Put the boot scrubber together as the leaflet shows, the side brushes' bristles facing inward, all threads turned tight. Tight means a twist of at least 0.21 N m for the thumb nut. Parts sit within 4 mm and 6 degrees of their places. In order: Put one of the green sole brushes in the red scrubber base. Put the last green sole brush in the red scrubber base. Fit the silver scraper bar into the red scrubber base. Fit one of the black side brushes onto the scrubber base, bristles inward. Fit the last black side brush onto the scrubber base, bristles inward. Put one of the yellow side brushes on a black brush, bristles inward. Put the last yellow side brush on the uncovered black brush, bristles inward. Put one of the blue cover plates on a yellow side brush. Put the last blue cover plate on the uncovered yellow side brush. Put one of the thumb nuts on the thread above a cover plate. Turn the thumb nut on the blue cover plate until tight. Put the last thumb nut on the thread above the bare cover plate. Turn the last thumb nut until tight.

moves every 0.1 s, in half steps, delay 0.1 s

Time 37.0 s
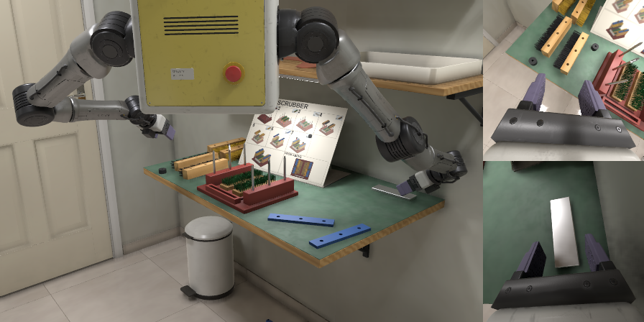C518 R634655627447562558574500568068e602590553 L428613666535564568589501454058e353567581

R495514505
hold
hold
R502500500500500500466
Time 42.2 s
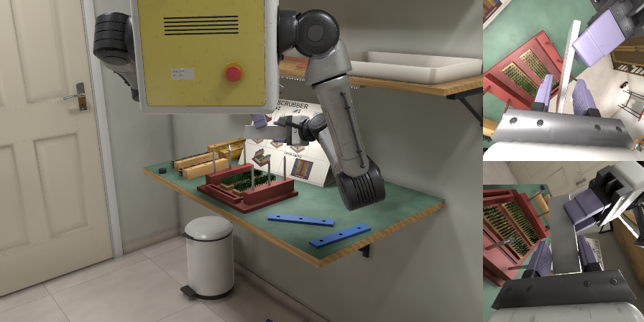C518 R527604632429521567504406534045e570611522 L515603638531588464489465407036e423561629

L504506497
hold
L498500500500500500464
hold
hold
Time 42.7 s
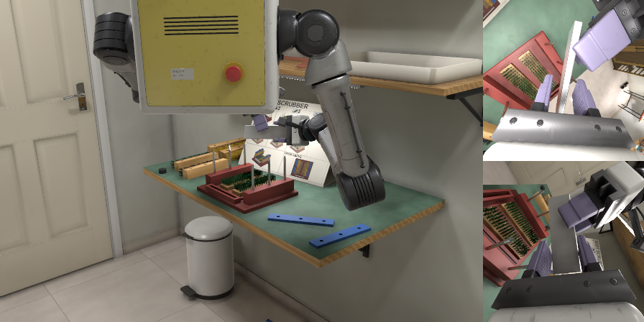C518 R527604632429521567504406534045e570611522 L516604637531588464489466407036e424563629

hold
hold
hold
hold
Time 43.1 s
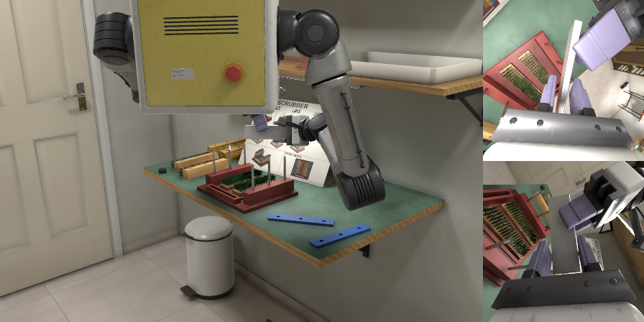C518 R527604632429521567504406534045e570611522 L516604637531588464489465407021e424563628

hold
R500500500500500500525
hold
hold
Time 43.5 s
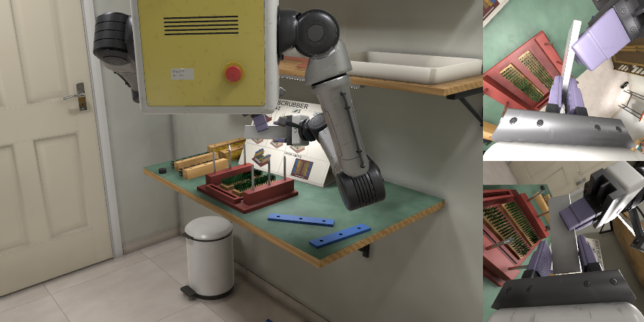C518 R527604633428521567504406534045e570611522 L516604637531588464489466407010e424563628

hold
hold
hold
R502500500
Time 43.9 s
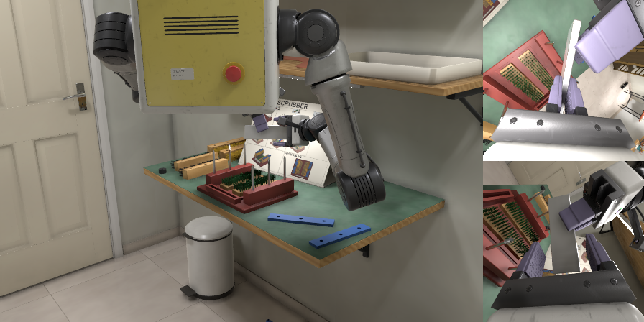C518 R527604632428521567504406534070e570610522 L516604637531588464489466407010e424563628

R514496488
R530490471
R548488455494504503500
R557488449489510506500
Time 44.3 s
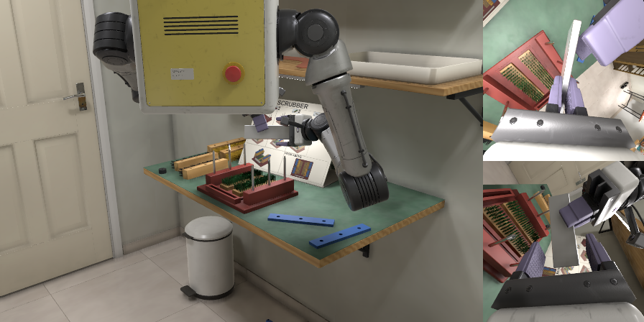C518 R530603630428521567504406534070e573609519 L516604637531588464489466407010e424563628

R545494463483518510500 L490506503502504500500
R524502486480524513500 L477512507506512499500
R510508501478526517500 L459520512510520499500
R508510503479524519500e452512487 L450526515512526498500
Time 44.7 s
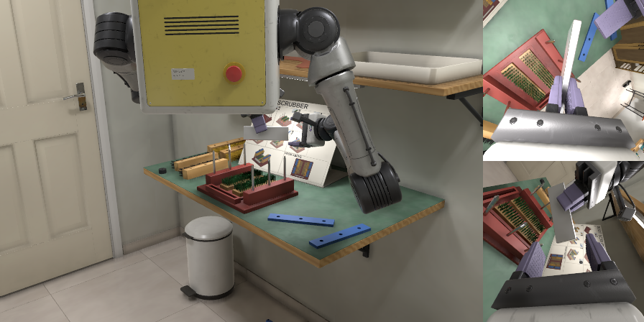C518 R539602622435525572514411543070e575607509 L514606638530589464486467407010e423563628

R512510500479524519500 L446532516512530498500
R510508501477526520500 L443536514514532496500
R510508501477526520500 L443542508513532494500
R510510501478526517500 L443548500513532494500
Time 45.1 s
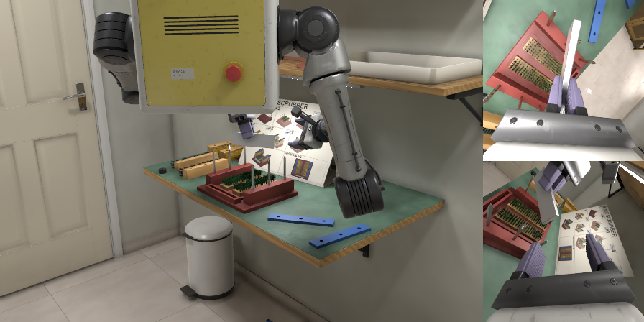C518 R542604623446529579535423553070e564609507 L503612641524591467465477409010e415563627

R512510500478526515500 L446554492513532494500
R512508500476526516500 L447558485511532492500
R510508501476526518500 L449564479511532492500
R510510499479526519500 L452570473511532492500
